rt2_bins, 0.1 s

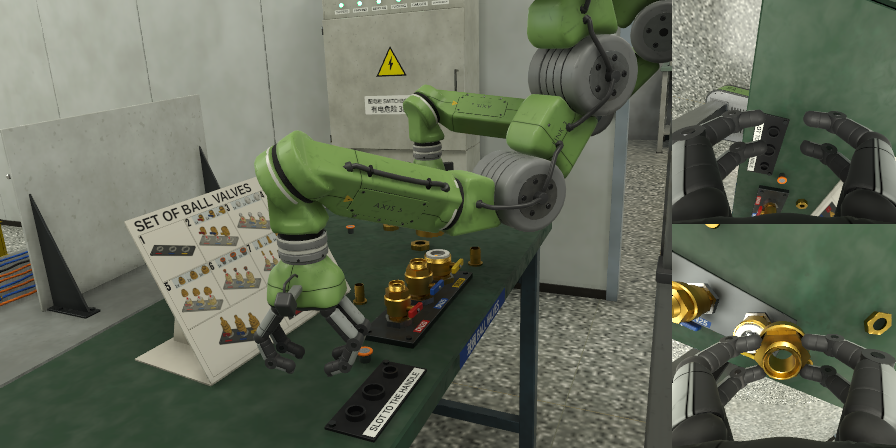R 386 -177 121, 0 -1 -100, 51 -86 1, 38, tips 18 -29 132, 18 25 131, -18 24 130, -18 -27 131. L 304 455 132, 0 0 -100, 97 23 0, 37, tips 19 27 130, 18 -26 131, -18 -26 130, -18 26 131. Base. Camera -83 1045 532, 48 -83 -29, -88 -48 -8

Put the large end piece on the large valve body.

0 121 136 124 128 128 141 208 128 128 128 128 128 128 128 128 128 128 128 128 128 128 128 128 128 128 180 128 128 128 128 128 128 128 128 128 128 128 128 128 128 128
